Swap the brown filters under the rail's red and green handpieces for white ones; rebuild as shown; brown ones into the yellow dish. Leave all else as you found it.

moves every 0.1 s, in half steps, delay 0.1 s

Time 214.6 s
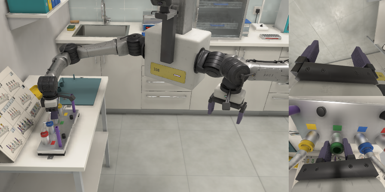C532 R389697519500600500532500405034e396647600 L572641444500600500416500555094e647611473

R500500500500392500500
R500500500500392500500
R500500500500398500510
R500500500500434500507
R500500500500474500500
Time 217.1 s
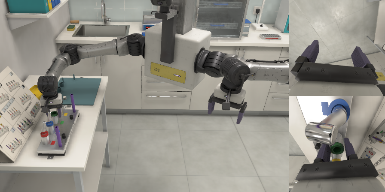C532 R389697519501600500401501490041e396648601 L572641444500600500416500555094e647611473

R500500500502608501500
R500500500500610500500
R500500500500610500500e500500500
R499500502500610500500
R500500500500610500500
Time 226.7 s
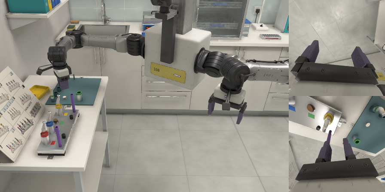C532 R396671546501600500451500587035e397636627 L572641444500600500416500555094e647611473

R477506414500538500500
R477520417500538500500
R481542428499538502500
R484564443499536502500
R491582464500530500500
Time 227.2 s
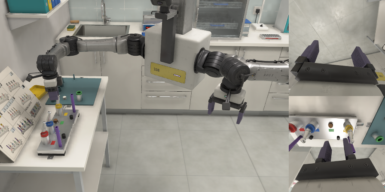C532 R390675524500600500484500599035e395639605 L572641444500600500416500555094e647611473

R495594481500522500500e503528484
R498598493499512502500
R500592500499504502500
R502572501
R500546500
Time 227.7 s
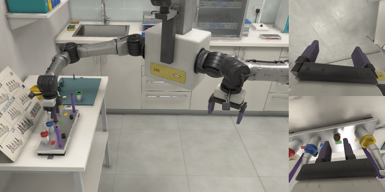C532 R389698519500600500502500600035e396647600 L572641444500600500416500555094e647611473

R499522502
R499506502
hold
R500498500500500500465
R500500500
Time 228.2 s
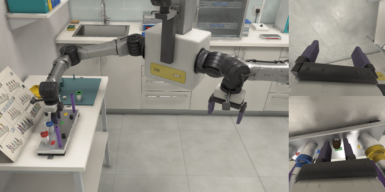C532 R389704519500600500501500600035e396649600 L572641444500600500416500555094e647611473

hold
hold
hold
hold
hold
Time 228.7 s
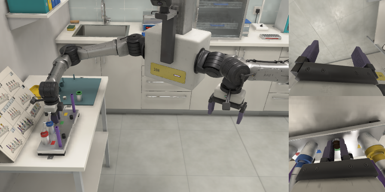C532 R389704519500600500501500600018e396649600 L572641444500600500416500555094e647611473

hold
R500478500
R500452500
R497422500
R496406505
R489398520500502500500e496460517
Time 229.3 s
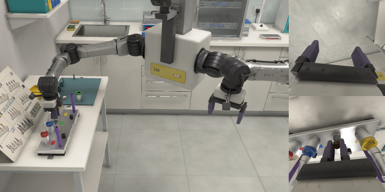C532 R389695519500600500501500600018e396646601 L572641444500600500416500555094e647611473

R480404538500504500500e496458530
R466424560500504500500e498468550
R457448578501504498500e501480565
R450472591501506498500e505484576
R447488594
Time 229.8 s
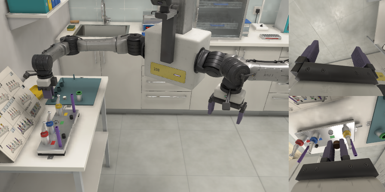C532 R382673531500600500504500600018e395638611 L572641444500600500416500555094e647611473

R446498595502504501500
R446500595502506501500
R446500595500506500500
R446498595500504500500
R445500597500504500500
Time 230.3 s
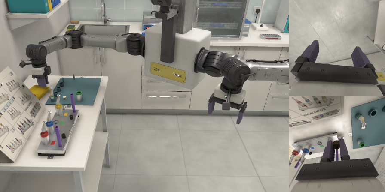C532 R368672556500600500509500600018e398636631 L572641444500600500416500555094e647611473

R445500597500506500500
R446498595500506500500
R446498595502506501500
R446502595502504501500
R447510594502504501500
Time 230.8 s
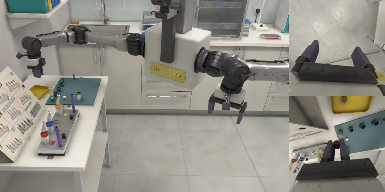C532 R354671581501600500514500599018e403635645 L572641444500600500416500555094e647611473

R450526591500506500500
R454546582500506500500
R465572562500506500500
R477592541
R489598520500504503500
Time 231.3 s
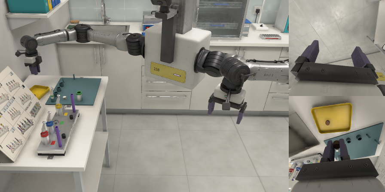C532 R341681602501600500518500598018e407634651 L572641444500600500416500555094e647611473

R495590506500504503500
R499568502500504500500
R500544500
R500520500
hold
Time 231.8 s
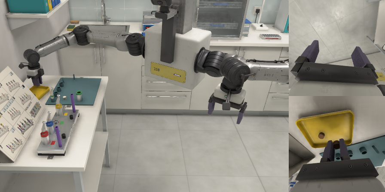C532 R339701605501600500521500598018e406637649 L572641444500600500416500555094e647611473

hold
hold
R500518500
R500536500
R503548500
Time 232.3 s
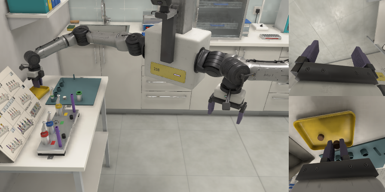C532 R339704605501600500521500598018e406637649 L572641444500600500416500555094e647611473

R501546498
R500534500
R500520500
R500508500
hold
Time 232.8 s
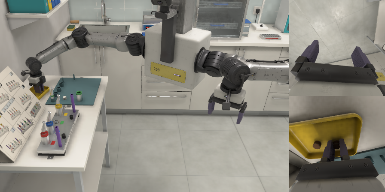C532 R340713605501600500521500598018e405640647 L572641444500600500416500555094e647611473

R500500500
hold
R500500500500500500515
hold
hold
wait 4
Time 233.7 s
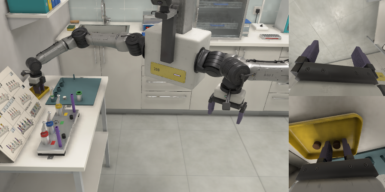C532 R340713605500600500521500598033e404640647 L572641444500600500416500555094e647611473

hold
R500480500
R501458498
R508434496500500500503
R523422490
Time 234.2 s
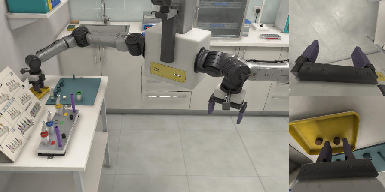C532 R340707605500600500521500598033e405639648 L572641444500600500416500555094e647611473

R548430479
R571448470
R586464461500500500503
R590472459
R592476459
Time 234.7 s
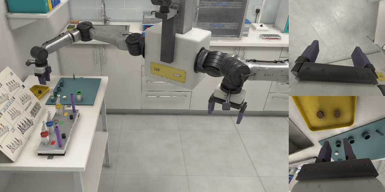C532 R356692598499600500521500598036e410633657 L572641444500600500416500555094e647611473

R592482459
R592498459
R587516460
R565540470
R544558481
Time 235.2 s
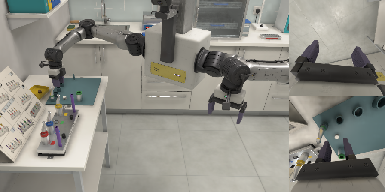C532 R379691588499600500521500598036e413630661 L572641444500600500416500555094e647611473

R523556490
R509538495
R501520498
hold
hold
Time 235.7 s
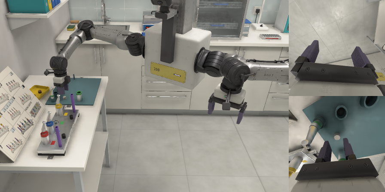C532 R383702586500600500521500598036e411632659 L572641444500600500416500555094e647611473

hold
R500514500
R502528501
R502540501
R500542500
R500534500
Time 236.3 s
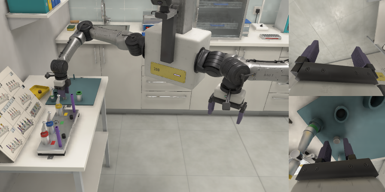C532 R383708586500600500521500598036e411633658 L572641444500600500416500555094e647611473

R500522500
R500510500
R500504500
hold
R500500500500500500464
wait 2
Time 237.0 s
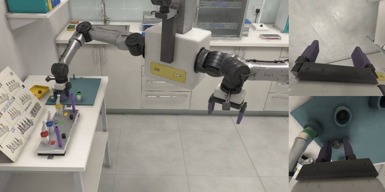C532 R383712586500600500521500598036e410634656 L572641444500600500416500555094e647611473

hold
hold
hold
hold
hold
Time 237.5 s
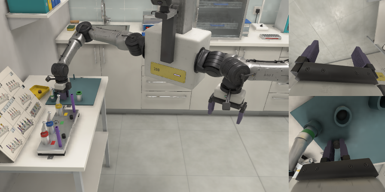C532 R383712586500600500521500598018e410634656 L572641444500600500416500555094e647611473

R500478500
R500452500
R499424502500498500500
R498406499500494500500e512492520
R499396494500494500500
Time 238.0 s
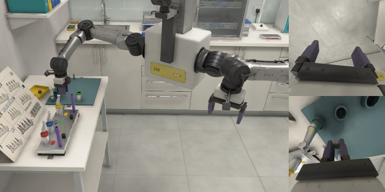C532 R383700586500600500520500598018e411632659 L572641444500600500416500555094e647611473

R503394484500494500500
R503402464501494498500
R505414440501494498500
R507436415500494500500
R508460401500494500500
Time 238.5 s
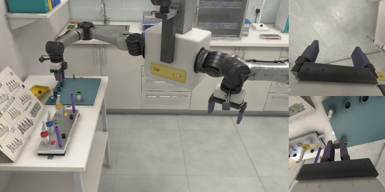C532 R384675577500600500515500599018e410632657 L572641444500600500416500555094e647611473

R510478392500494500500
R510488389500494500500e457522398
R510492389500494500500e464516396
R509494391500494500500e470512394
R510498389500494500500
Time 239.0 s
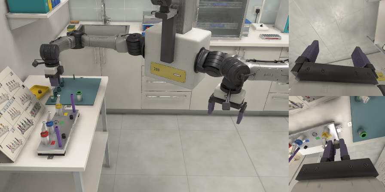C532 R386670549500600500509500600018e399638632 L572641444500600500416500555094e647610473

R510504392500494500500
R511524398499494502500
R509546407499492502500
R506574433
R504592457500496500500
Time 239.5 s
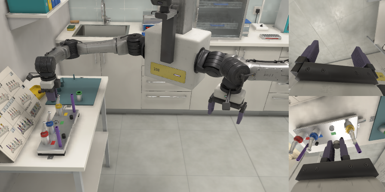C532 R389676523500600500503500600018e395643605 L572641444500600500416500555094e647611473

R502600481500496500500
R501594493
R500570500
R499546502e502510504
R499522502
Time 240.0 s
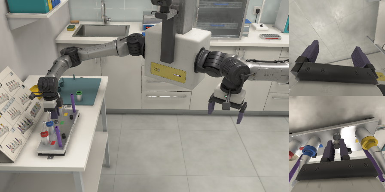C532 R389698519500600501501499600018e397652600 L572641444500600500416500555094e647611473

hold
hold
hold
R500506500
R500514500
R500516500
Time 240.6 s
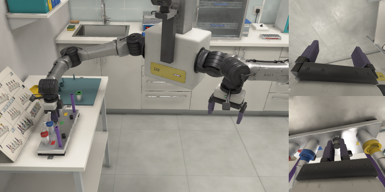C532 R389701519500600500501500600018e397652600 L572641444500600500416500555094e647611473

R500512500
R500510500
R500510500
hold
hold
